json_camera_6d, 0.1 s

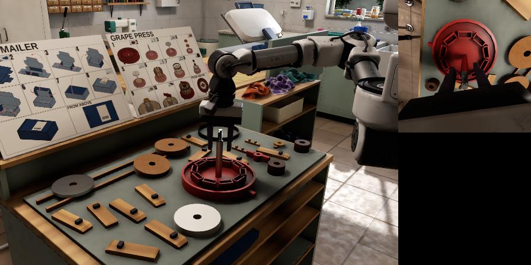R 56 36 990, -2 93 38, -99 -7 14, 41. Base. Camera 1412, 2 -93 -37
{"arm": {"position": [0.056, 0.036, 0.990], "rotation": [-0.153, 0.368, -0.917, -0.988, -0.073, 0.136], "gripper": 0.041}, "base": [0.000, 0.000, 0.000]}

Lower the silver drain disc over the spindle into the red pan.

{"arm": {"position": [0.057, 0.031, 0.988], "rotation": [-0.152, 0.368, -0.917, -0.988, -0.073, 0.135], "gripper": 0.041}, "base": [0.000, 0.000, 0.000]}
